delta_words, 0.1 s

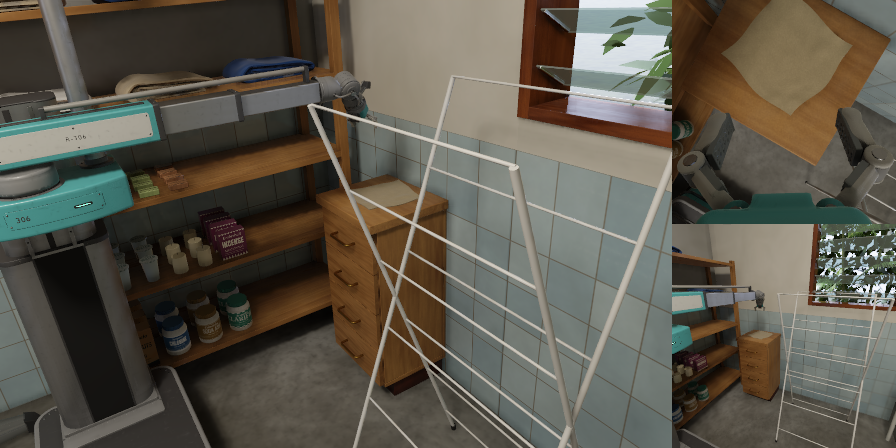R 62 436 1694, 27 80 54, 89 0 -46, 70. Camera 1535, -3 42 91, 100 8 0

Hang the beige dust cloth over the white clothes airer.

R down 27 tipaway 1
